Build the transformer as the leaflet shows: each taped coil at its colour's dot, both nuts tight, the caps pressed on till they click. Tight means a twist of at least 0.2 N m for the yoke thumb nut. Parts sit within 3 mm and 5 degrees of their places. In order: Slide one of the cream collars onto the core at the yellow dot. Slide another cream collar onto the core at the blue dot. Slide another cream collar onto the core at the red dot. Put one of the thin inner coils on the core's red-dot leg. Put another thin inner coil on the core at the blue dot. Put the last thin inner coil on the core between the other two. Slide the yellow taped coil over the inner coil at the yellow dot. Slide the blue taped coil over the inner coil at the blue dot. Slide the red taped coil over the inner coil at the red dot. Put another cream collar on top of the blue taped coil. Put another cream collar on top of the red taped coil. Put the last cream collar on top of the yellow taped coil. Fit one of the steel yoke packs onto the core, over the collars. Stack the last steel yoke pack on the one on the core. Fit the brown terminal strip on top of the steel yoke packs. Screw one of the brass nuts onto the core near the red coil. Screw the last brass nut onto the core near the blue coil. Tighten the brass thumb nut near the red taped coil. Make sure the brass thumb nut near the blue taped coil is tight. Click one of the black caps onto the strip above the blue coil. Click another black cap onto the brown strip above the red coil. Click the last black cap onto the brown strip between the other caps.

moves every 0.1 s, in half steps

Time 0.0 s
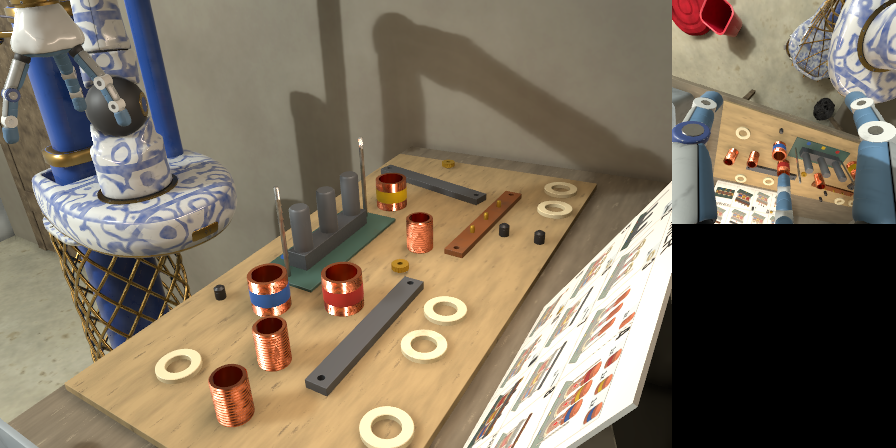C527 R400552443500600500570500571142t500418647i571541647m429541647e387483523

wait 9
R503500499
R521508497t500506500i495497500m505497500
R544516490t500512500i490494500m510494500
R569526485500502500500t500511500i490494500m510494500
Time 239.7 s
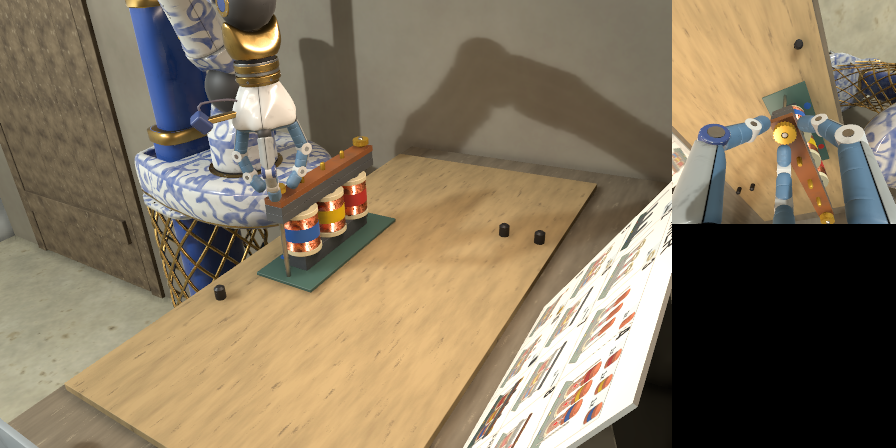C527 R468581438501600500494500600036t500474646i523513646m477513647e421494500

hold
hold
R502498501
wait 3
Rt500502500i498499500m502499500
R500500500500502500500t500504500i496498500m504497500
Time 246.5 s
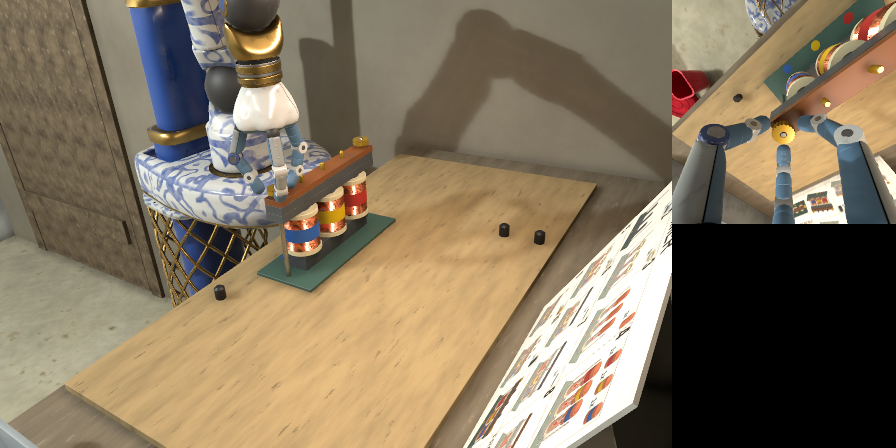C527 R468581439500600500599500488037t500474646i523513647m477513647e434489506

R500498500500386500500e478506490
R500498500500388500500
R500500500500388500500
R500500500498388499500
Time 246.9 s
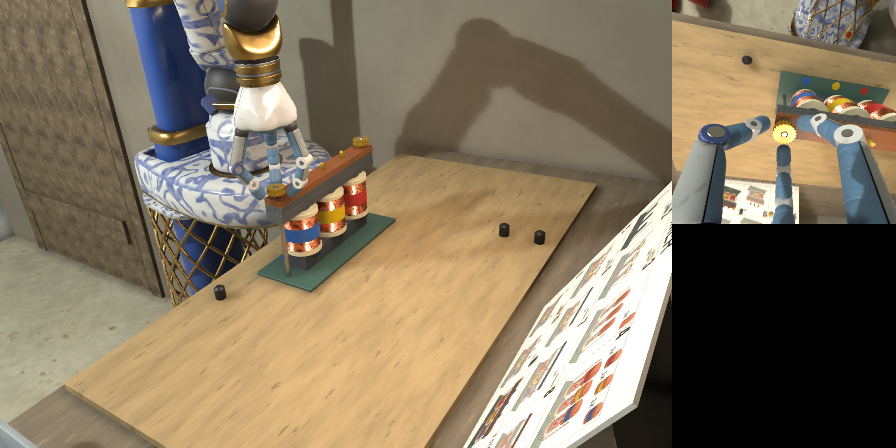C527 R468581438500600500582500557037t500474646i523513647m477513647e429491504

R500500500498388499500
R500500500500386500500e466512483
R500500500500396500500
R500500500500434500500
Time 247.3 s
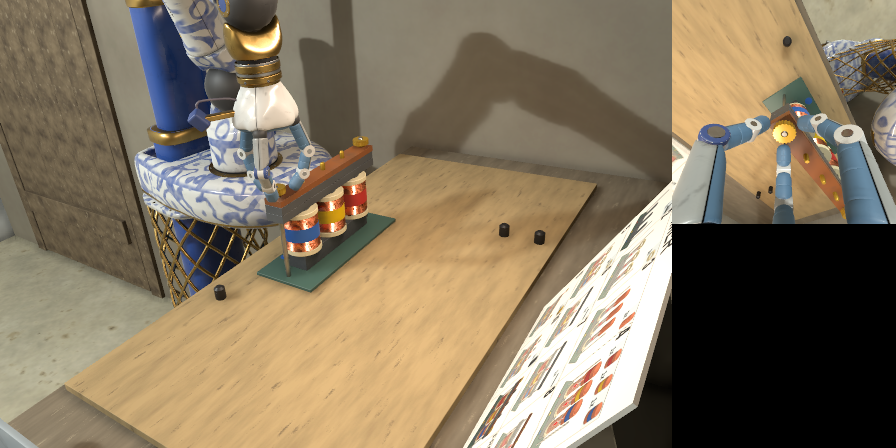C527 R468581438501600500504500600037t500474646i523513647m477513647e423493501

R500500500500476500500
hold
hold
Rt500502500i497498499m504498499
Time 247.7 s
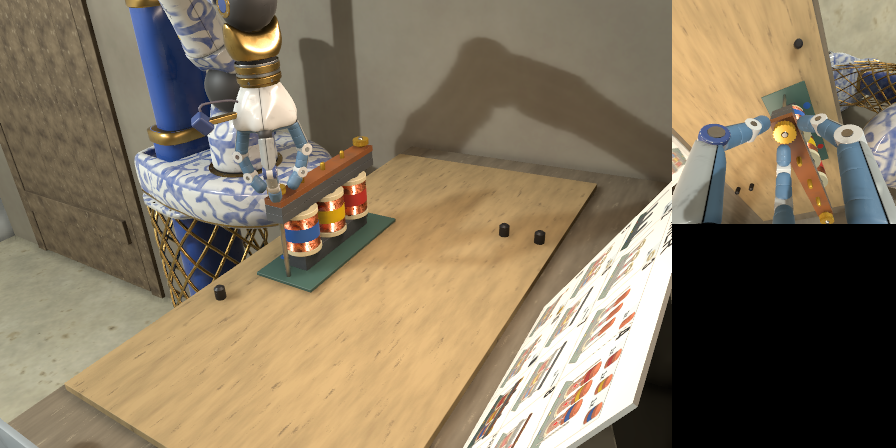C527 R468581438501600500494500600037t500474646i523513647m477513647e422494500

R500500500500502500500t500505500i495497499m505497499
R500500500500504500500i495497500m505498500
R500500500500506500500t500505500i496498500m504498500
R500500500500510500500t500505500i496498500m504498500
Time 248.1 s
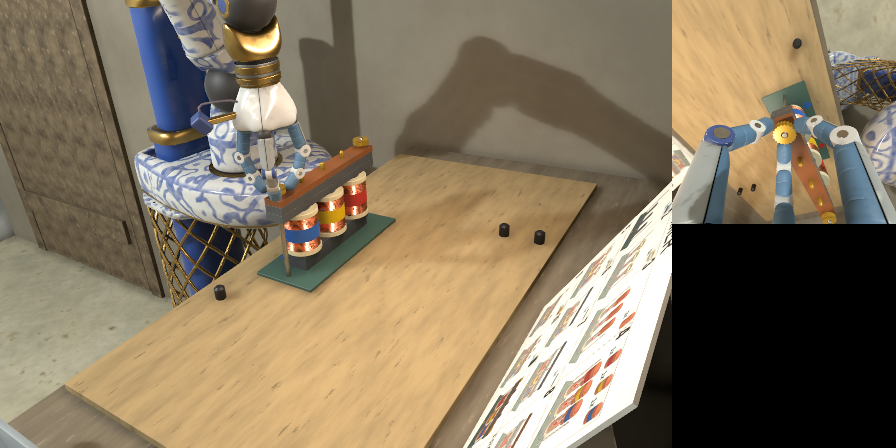C527 R468581438501600500496500600026t500479646i518510647m482510647e422493500

R502500501500518500500t500505500i499500500m505497500
R502500501500552500500t500501500i498499500m501499500
R500500500500590500500t500504498i493497497m506496497
R500500500499608502500t500508496i487494494m511493494
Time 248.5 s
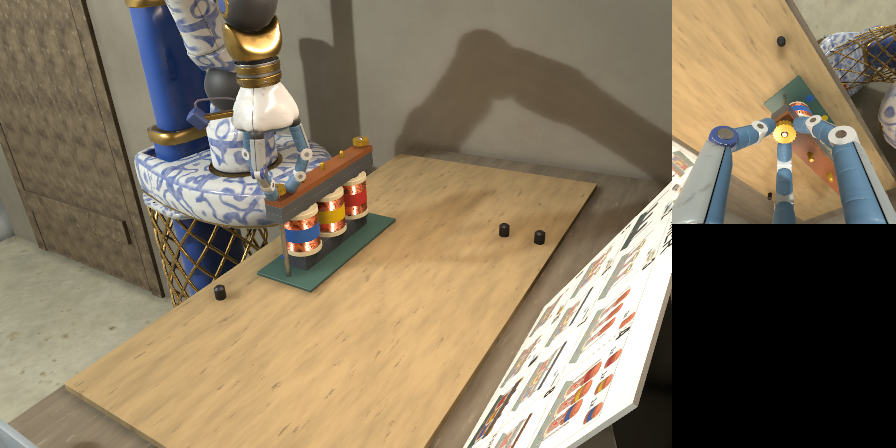C527 R468581438501600500533500594024t500481647i518510647m483510647e426492502

R500500500499610502500t500511495i484492492m513491492
R500498500500610500500
R500498500500610500500e516496508
R500498500500614500500i486493493m512493493
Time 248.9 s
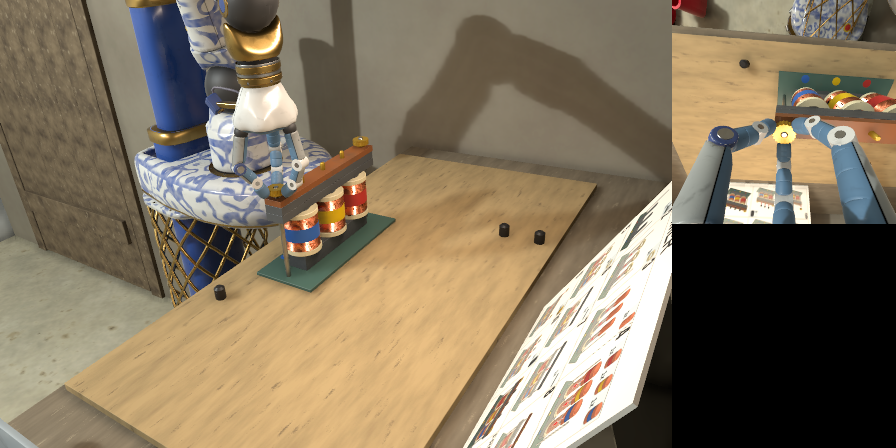C527 R468581438500600499587500549022t500481646i517509647m484509646e431490505

R500498500500612500500
R500498500500612500500
R500498500500612500500
R500500500500612500500
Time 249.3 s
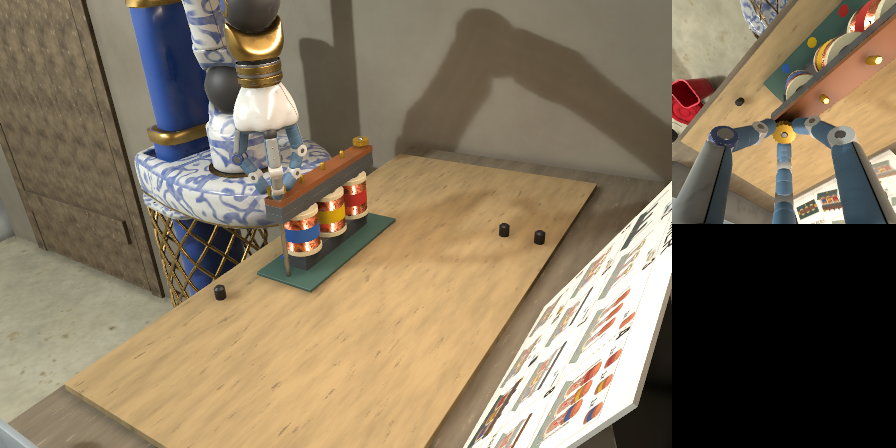C527 R468581438499600500591500460022t500481646i517509647m484509646e435489506

R500500500500612500500
R500498500500612500500
R500498500500610500500e506498502
R500500500500612500500
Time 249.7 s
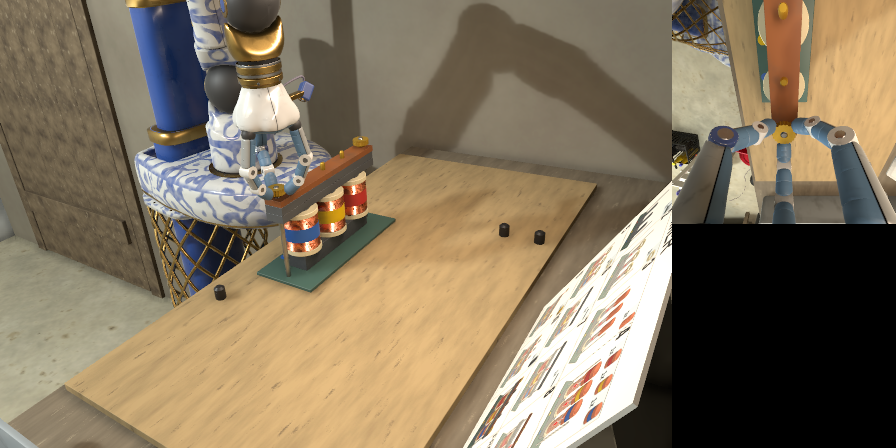C527 R468581439499600500532501405022t500481646i517509646m484509646e438489507

R500500500500610500500
R500498500500612500500
R500498500500612500500
R500500500499612502500
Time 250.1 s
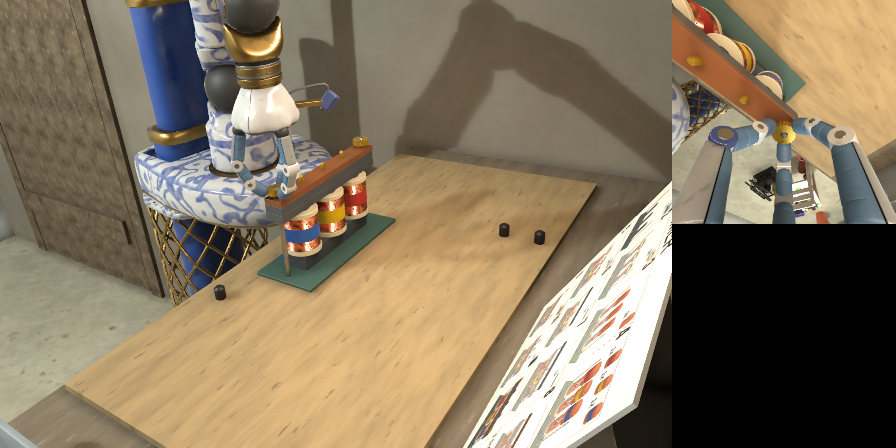C527 R468581439500600501462501407022t500481646i517509646m484509646e440488508

R500500500499612502500
R500498500498610499500
R500498500498612499500e502500504
R500500500500612500500
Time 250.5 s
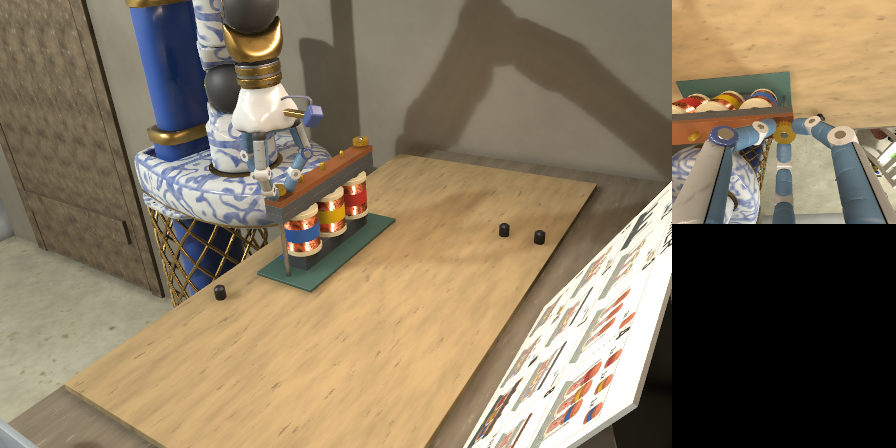C527 R468581439501600500403501475022t500481646i517509646m484509646e442488509

R500500500500612500500
R500498500499610502500
R500498500500612500500
R500500500500612500500
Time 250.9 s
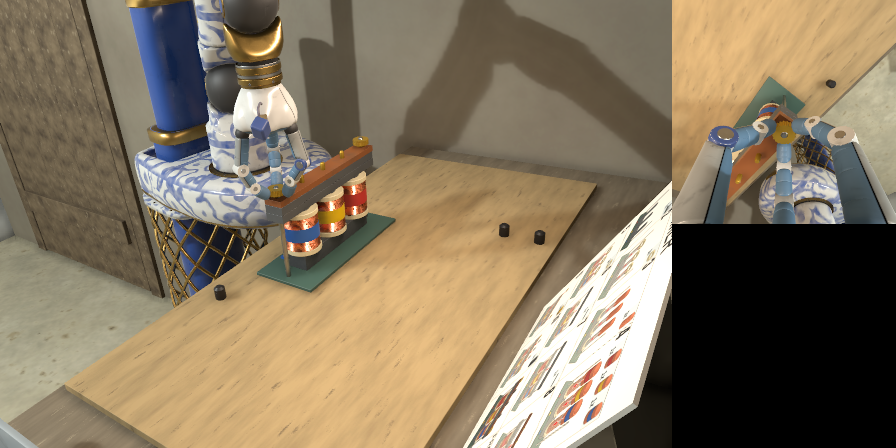C527 R468582439500600500411500545022t500481646i517509646m484509646e444488509

R500500500500604500500
R500498500500566500500
hold
hold
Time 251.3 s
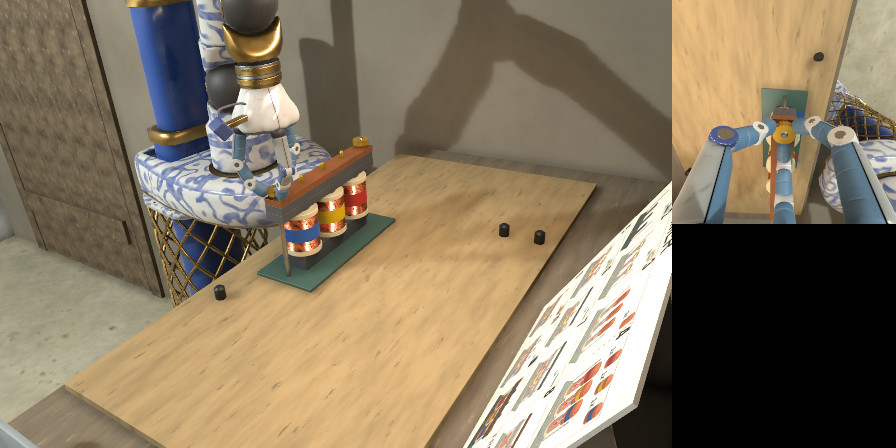C527 R468582439501600500452501588022t500482646i517509646m484509646e445488510

hold
Rt500505498i493496497m506496498
R500500500500490500500t500499500i499500500m501500500
R500500500502452501500i501500500m499500500
R500500500502412501500t500499500i501500500m499501500
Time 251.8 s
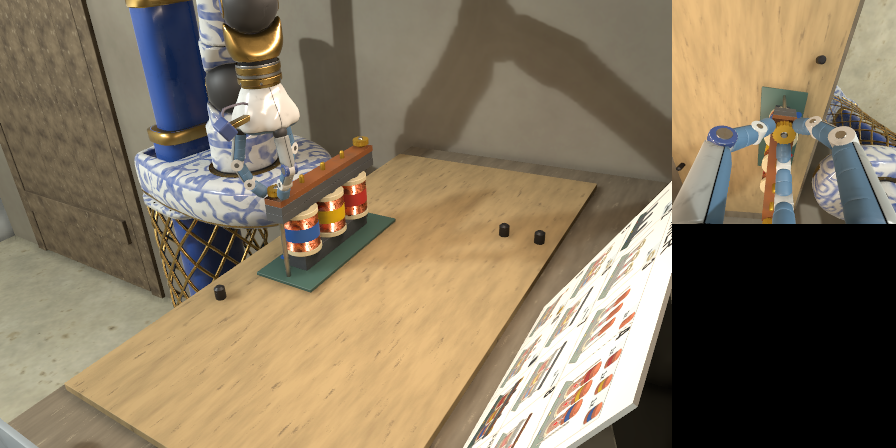C527 R468581439500600500439500579024t500480647i517511647m482510647e445488510

R500500500500392500500t500498500i502500500m499501500e486500496
R500500500500386500500t500497499i502501499m498502499
R498498499500388500500t500495500i505503500m496503500
R500500500500388500500i504503500
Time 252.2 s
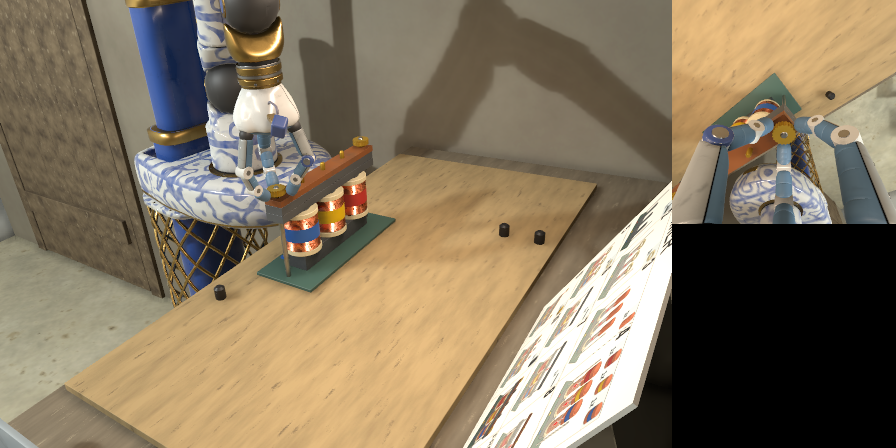C527 R468582438500600500401500510031t500477646i520512647m480512646e443488509

R500500500501388498500t500497500
R500500500501388498500
R500500500500388500500t500499500
R500500500500388500500
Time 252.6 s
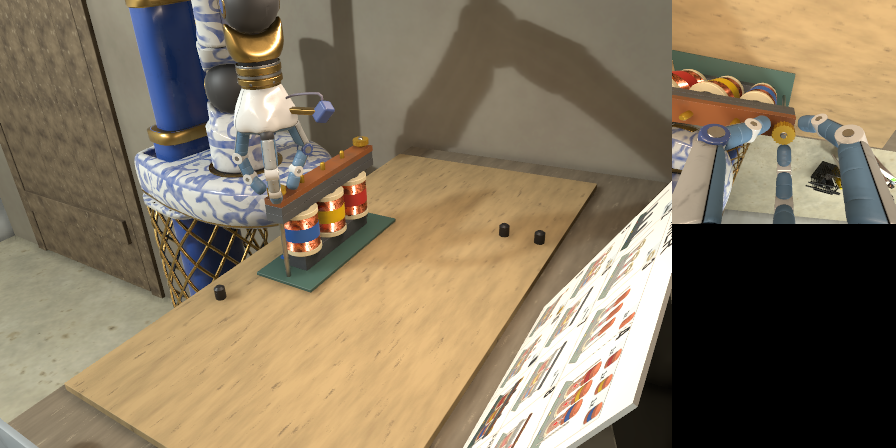C527 R468582438500600500419500441037t500474646i523513647m478513647e441488508

R500498500500388500500
R500498500500388500500e484502495
R500500500500388500500
R498500499500388500500
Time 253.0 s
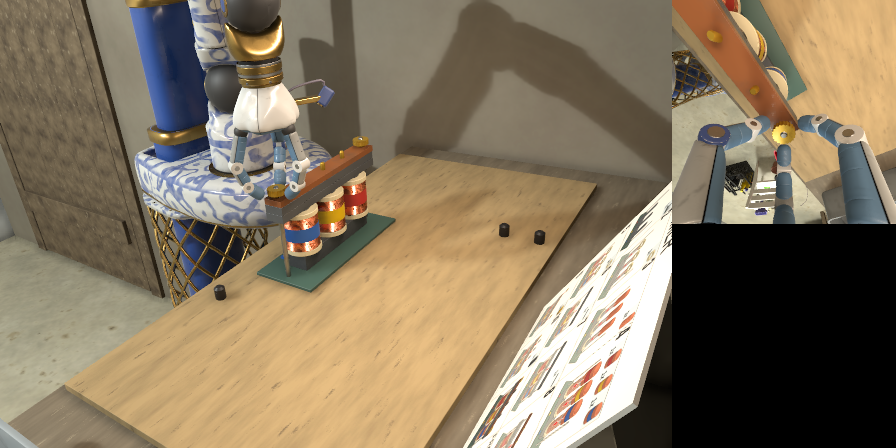C527 R468581438499600500499500400037t500473646i523514647m478513647e439488507

R500500500500388500500
R500500500500386500500
R500500500502386501500
R500498500502388501500
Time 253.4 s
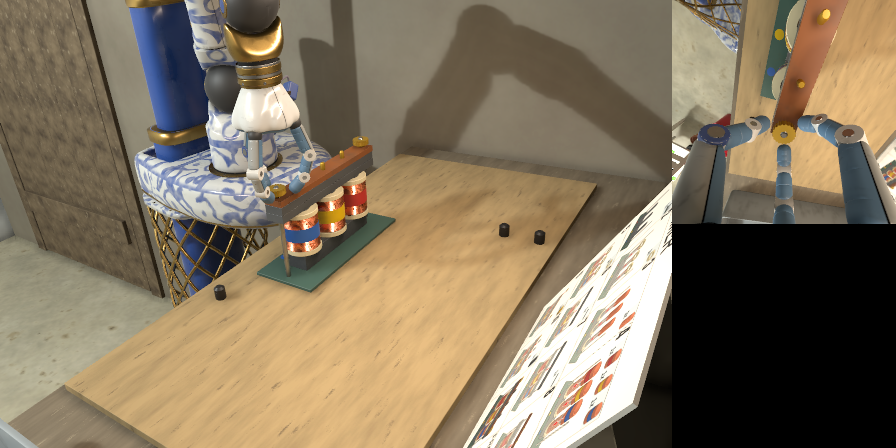C527 R468582438500600500574500432037t500473646i523514647m478513647e436489507

R500498500500388500500e480504494
R500500500500388500500
R500500500500388500500
R502500501500388500500
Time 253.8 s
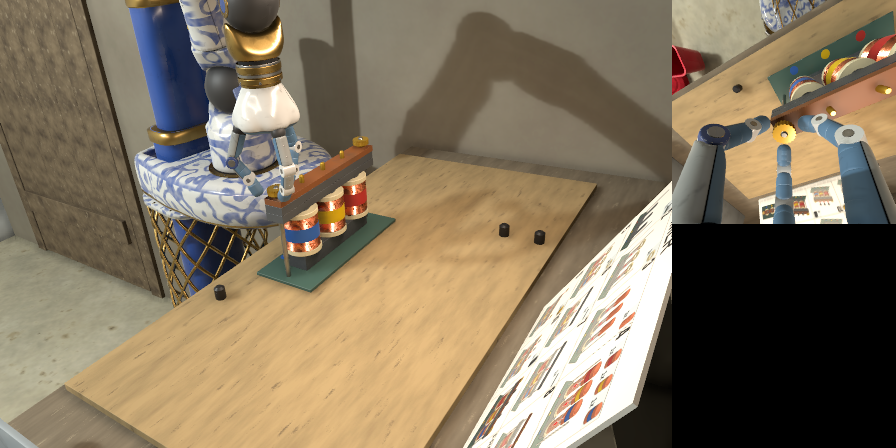C527 R468581438500600500600500509037t500473646i523514647m478513647e433490505

R499500502500388500500
R500500500500386500500
R500500500500386500500e471508486
R500500500500386500500
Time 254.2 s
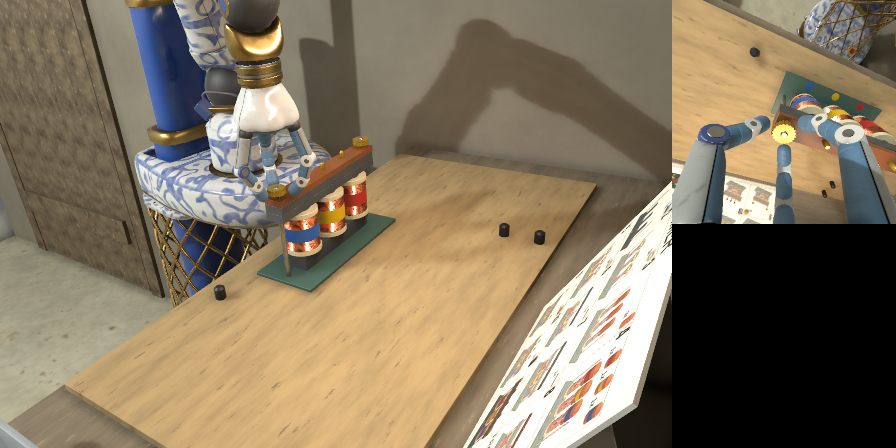C527 R468582439500600500561500579037t500473646i523514647m478513647e428491503

R498500499500386500500
R500500500500394500500
R500498500500434500500
hold
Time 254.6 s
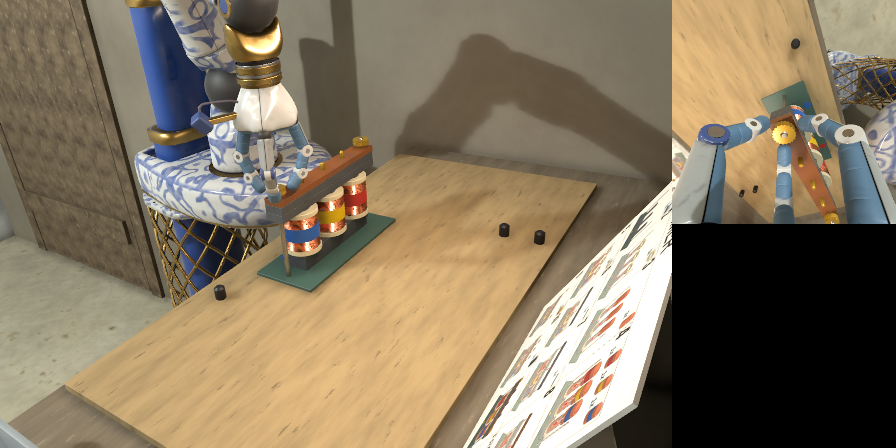C527 R468581438500600500495500600037t500473646i523514647m478513647e423493500

R500500500498496499500
hold
hold
R500500500500502500500t500502500i497498500m503498500
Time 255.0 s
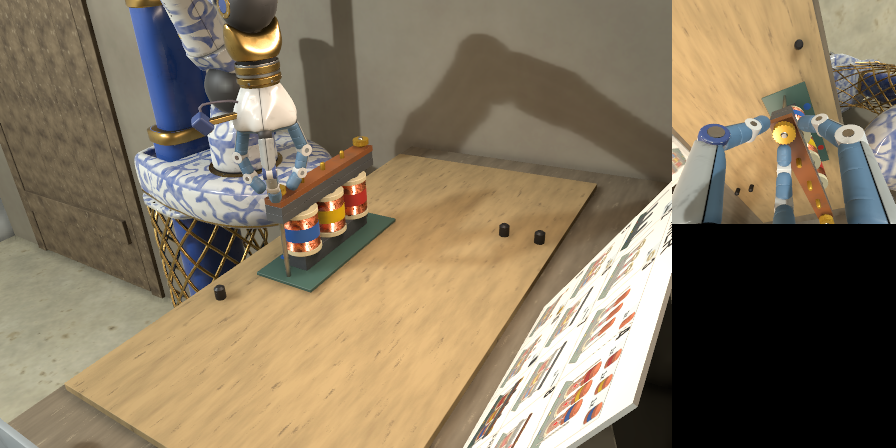C527 R468582438500600499493501600037t500473646i523514647m478513647e423493501

Rt500505500i495497500m505497500
R502498501500504500500
R500498500500506500500t500505500i495497500m505497500
R500500500500510500500t500504500i495497500m505497500
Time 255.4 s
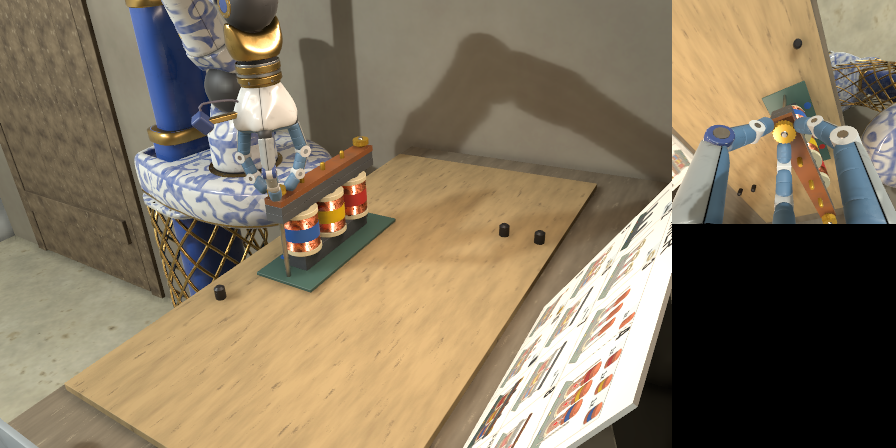C527 R468581439500600499496501600026t500479646i518511647m482510647e423493501

R500500500501518498500t500504500i495497500m502499500
R500500500503554499500t500501500i497498499m502498499
R500502500502590501500t500505498i492496496m507495496
R500502500500608500500t500509496i487494493m513491493
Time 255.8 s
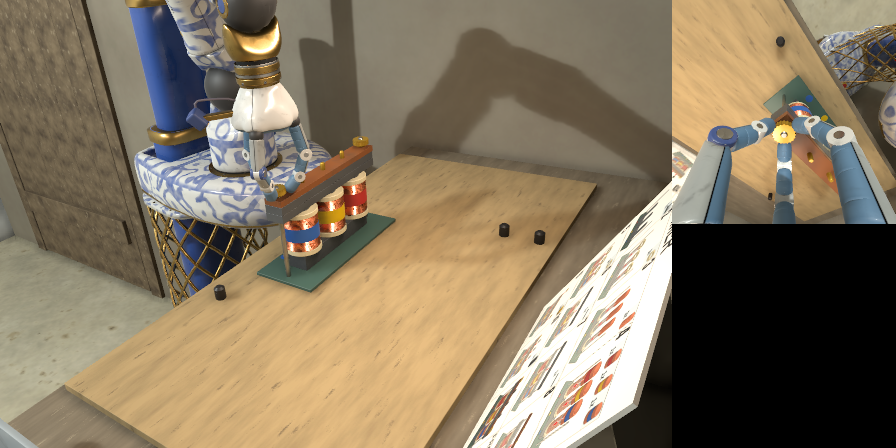C527 R468581439501600500524500597024t500480647i517509648m483510647e426492502

R500500500500610500500t500511495i485493492m515490492e523492512
R501500498500610500500
R501500498500612500500
R500498500500612500500
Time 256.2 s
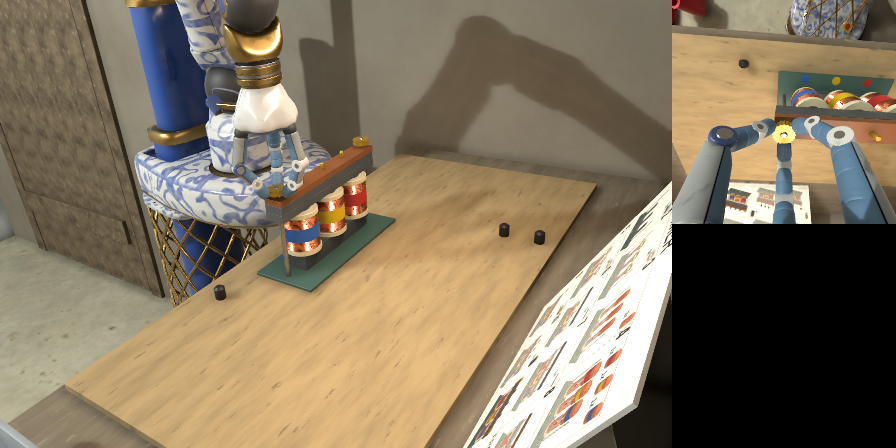C527 R468582439500600499592500540022t500481646i517509647m484509647e431490505

R500500500502612501500
R500500500502610501500
R500500500500610500500
R500500500500610500500e509498504
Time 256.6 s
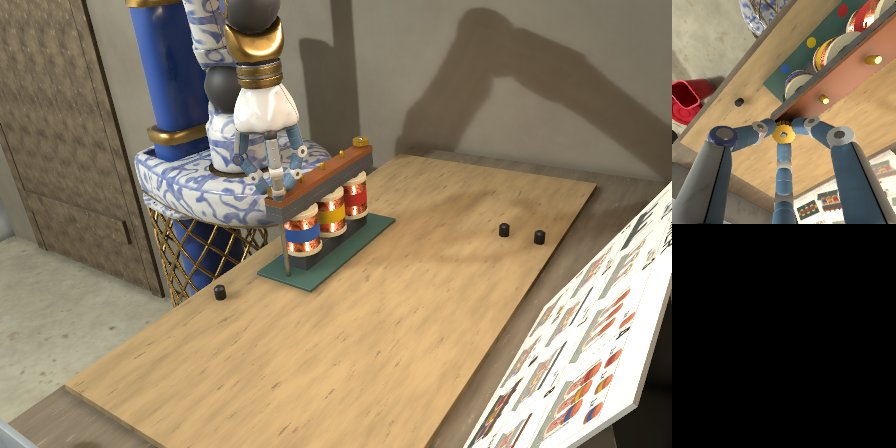C527 R468582439500600500591500459022t500481646i516509647m484509647e436489506

R500500500500610500500
R500500500500612500500
R500500500500612500500
R500500500500612500500
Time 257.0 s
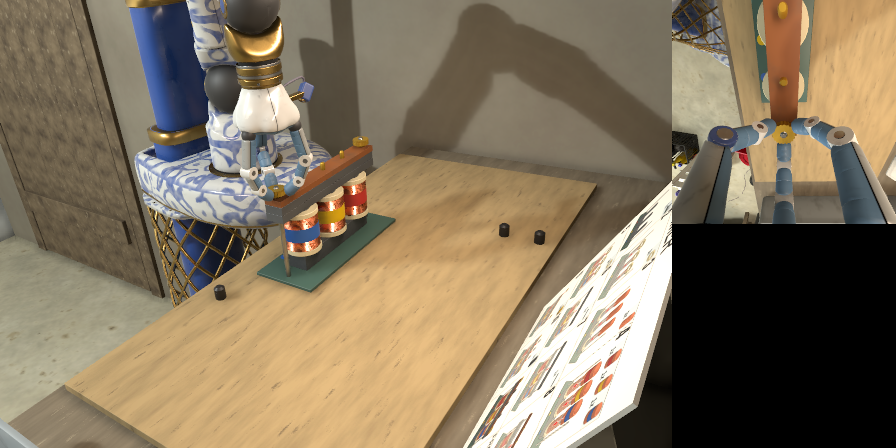C527 R468582438500600500542500409021t500481646i516509647m484509647e438489507

R500500500500612500500
R500500500500610500500
R500500500500612500500e504500500
R500500500500612500500
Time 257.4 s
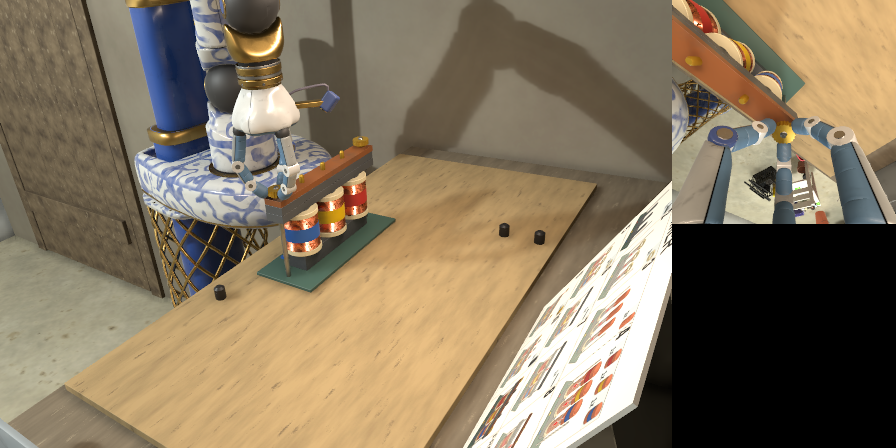C527 R468582438500600501453500412022t500481646i516509647m484509647e440488508

R500500500500612500500
R502500501500610500500i485494493m513491493
R500500500500612500500
R500500500500612500500
